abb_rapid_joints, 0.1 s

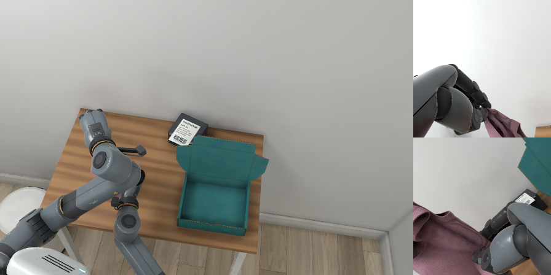R joints 16 9 -49 91 -60 -35 163, 586 121 183, 55 83 -9, 83 -55 3, 1, tips 18 37 123, 24 55 125, 6 55 125, -13 49 122. L joints 45 14 -31 111 -41 -113 51, 579 163 383, 46 40 -79, -60 -52 -61, 0, tips 15 -47 120, 24 -57 125, 6 -52 124, -13 -48 121. Torso joints 635. Base. Camera -51 -246 1323, 58 8 -81, 25 -97 8
T_ROB_R: MoveAbsJ [15.8,8.7,-48.8,91.3,-60.4,-34.7,163.2], vmax, fine, tool0;
T_ROB_R: g_MoveTo 1.2;
T_ROB_R: Set_thumb [18.0,37.4,122.7];
T_ROB_R: Set_index [24.2,55.4,125.2];
T_ROB_R: Set_middle [5.6,54.9,124.9];
T_ROB_R: Set_ring [-12.8,49.3,121.6];
T_ROB_L: MoveAbsJ [45.0,13.8,-31.4,110.7,-40.6,-113.4,51.0], vmax, fine, tool0;
T_ROB_L: g_MoveTo 0.0;
T_ROB_L: Set_thumb [15.0,-47.4,119.9];
T_ROB_L: Set_index [24.4,-56.8,125.3];
T_ROB_L: Set_middle [5.6,-52.3,123.8];
T_ROB_L: Set_ring [-12.7,-48.2,121.2];
Set_torso [635.4];
Set_base [0.0,0.0,0.0];

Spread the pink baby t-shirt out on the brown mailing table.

T_ROB_R: MoveAbsJ [16.3,10.8,-49.2,93.7,-56.5,-35.7,157.9], vmax, fine, tool0;
T_ROB_R: g_MoveTo 0.0;
T_ROB_R: Set_thumb [20.8,63.6,110.7];
T_ROB_R: Set_index [23.3,38.0,117.8];
T_ROB_R: Set_middle [5.6,45.8,120.6];
T_ROB_R: Set_ring [-12.8,48.1,121.2];
T_ROB_L: MoveAbsJ [42.9,13.0,-29.8,112.7,-41.0,-111.0,48.7], vmax, fine, tool0;
T_ROB_L: Set_thumb [20.0,-64.7,111.1];
T_ROB_L: Set_index [22.5,-38.0,117.2];
T_ROB_L: Set_middle [5.6,-46.7,121.1];
